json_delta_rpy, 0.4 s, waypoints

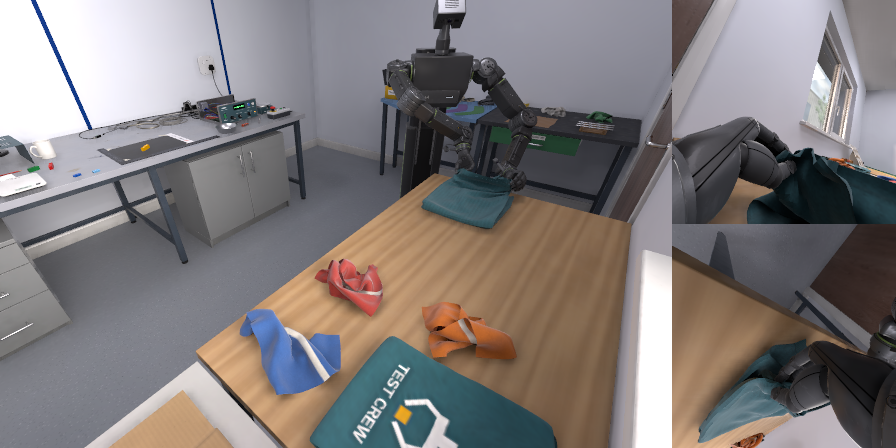R 502 48 836, 83 -52 -22, 20 64 -74, 3, tips 14 33 104, 17 50 105, 4 49 104, -11 45 103, -23 45 92. L 624 216 845, 75 -62 -22, -62 -56 -55, 1, tips 15 -36 102, 17 -50 106, 4 -49 106, -11 -43 102, -23 -45 92. Base. Camera 1817 -367 1412, -84 -8 -54, -8 100 -3

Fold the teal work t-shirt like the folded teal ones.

{"right": {"position": {"x": -7.9, "y": 2.0, "z": -2.6}, "rotation": {"roll": 0.4, "pitch": 0.4, "yaw": 0.0}, "grip": 0.00, "thumb": {"thumb_x": 0.9, "thumb_y": 18.4, "thumb_z": -8.2}, "index": {"index_x": -0.5, "index_y": -12.0, "index_z": -4.6}, "middle": {"middle_x": 0.4, "middle_y": -3.3, "middle_z": -1.1}, "ring": {"ring_x": 0.4, "ring_y": -0.8, "ring_z": -1.1}, "little": {"little_x": 0.1, "little_y": -0.1, "little_z": 0.0}}, "left": {"position": {"x": -3.3, "y": 8.0, "z": -1.7}, "grip": 0.00, "thumb": {"thumb_x": -0.3, "thumb_y": -14.2, "thumb_z": -6.1}, "index": {"index_x": 0.3, "index_y": 12.8, "index_z": -4.6}, "middle": {"middle_x": 0.2, "middle_y": 6.7, "middle_z": -3.1}, "ring": {"ring_x": 0.2, "ring_y": 0.4, "ring_z": 0.0}}, "base": {"forward": 0.0, "left": -0.2, "turn_left": 0.0}}
